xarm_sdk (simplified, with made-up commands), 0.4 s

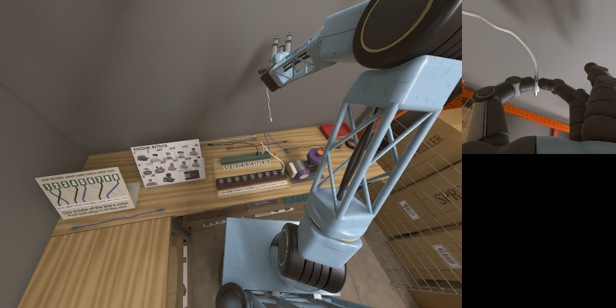R 917 -25 658, 94 -33 -10, 19 28 94, 5, tips 0 -20 159, 30 94 176, 0 8 162, -30 94 176. Base. Head 3 53. Camera 14 208 1004, 60 3 -80, 5 -100 0
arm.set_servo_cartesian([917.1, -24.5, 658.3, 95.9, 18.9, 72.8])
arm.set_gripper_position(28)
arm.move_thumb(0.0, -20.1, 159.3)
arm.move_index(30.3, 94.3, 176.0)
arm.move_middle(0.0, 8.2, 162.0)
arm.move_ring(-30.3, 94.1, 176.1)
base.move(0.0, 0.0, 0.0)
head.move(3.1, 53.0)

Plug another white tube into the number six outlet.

arm.set_servo_cartesian([884.5, 88.9, 644.5, 95.9, 12.5, 72.1])
arm.set_gripper_position(0)
arm.move_thumb(0.0, -1.7, 147.7)
arm.move_index(30.3, 93.7, 176.5)
arm.move_middle(0.0, -19.8, 141.0)
arm.move_ring(-30.3, 94.2, 176.0)
